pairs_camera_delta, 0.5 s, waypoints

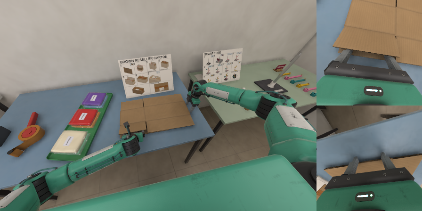R 236 13 900, -17 67 72, 18 74 -65, 70. L -155 179 748, -14 -4 99, 98 -15 13, 100. Base. Head -11 49. Camera 699, 0 -66 -75

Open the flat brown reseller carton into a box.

R: position x=-6 y=-8 z=-9 rotation rx=-1.9 ry=-7.8 rz=+6.8 grip=+1 | L: position x=+0 y=+3 z=+4 rotation rx=-0.6 ry=+0.1 rz=+0.2 | base forward=+0 left=+0 turn_left=+0.0
